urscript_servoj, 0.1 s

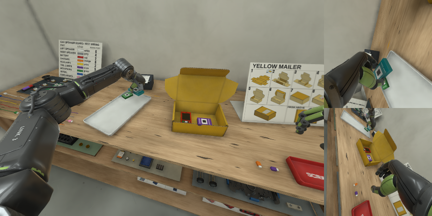R joints 90 83 -61 118 107 -68 -14, 412 -293 220, 20 3 -98, 64 75 16, 37, tips 16 21 125, 20 72 125, 4 72 125, -12 73 122, -27 75 109. L joints 87 44 -81 68 60 -58 -5, 684 356 95, 18 43 -88, -91 42 2, 25, tips 15 -19 124, 15 -74 125, 6 -45 63, -10 -42 57, -22 -41 52. Torso joints 302. Base. Head 16 39. Camera 104 24 482, 75 22 -63, 28 -96 0
servoj([1.5679, 1.4555, -1.0707, 2.0545, 1.8690, -1.1937, -0.2445]) # right
rq_move(157) # right
set_thumb([0.016, 0.021, 0.125]) # right
set_index([0.020, 0.072, 0.125]) # right
set_middle([0.004, 0.072, 0.125]) # right
set_ring([-0.012, 0.073, 0.122]) # right
set_little([-0.027, 0.075, 0.109]) # right
servoj([1.5178, 0.7649, -1.4140, 1.1784, 1.0500, -1.0156, -0.0885]) # left
rq_move(189) # left
set_thumb([0.015, -0.019, 0.124]) # left
set_index([0.015, -0.074, 0.125]) # left
set_middle([0.006, -0.045, 0.063]) # left
set_ring([-0.010, -0.042, 0.057]) # left
set_little([-0.022, -0.041, 0.052]) # left
set_torso([0.302])
set_base([0.000, 0.000, 0.0000])
set_head([0.2871, 0.6792])

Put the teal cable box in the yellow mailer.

servoj([1.5675, 1.4551, -1.0712, 2.0544, 1.8681, -1.1932, -0.2444]) # right
servoj([1.5661, 0.7939, -1.3843, 1.2432, 1.0917, -1.0830, -0.1323]) # left
rq_move(228) # left
set_thumb([0.016, -0.036, 0.121]) # left
set_index([0.017, -0.056, 0.121]) # left
set_ring([-0.010, -0.043, 0.056]) # left
set_little([-0.022, -0.042, 0.051]) # left
set_base([0.000, 0.000, 0.0002])
